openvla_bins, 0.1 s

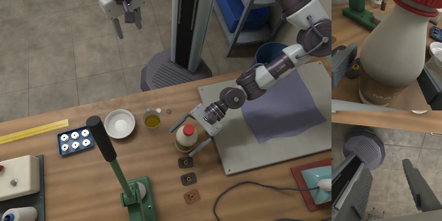R -108 -237 655, 1 37 93, -83 52 -20, 52. L 58 108 773, -74 67 10, -62 -73 29, 98. Camera 841, -1 -37 -93

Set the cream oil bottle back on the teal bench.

128 128 128 128 128 128 128 133 124 129 128 128 128 241
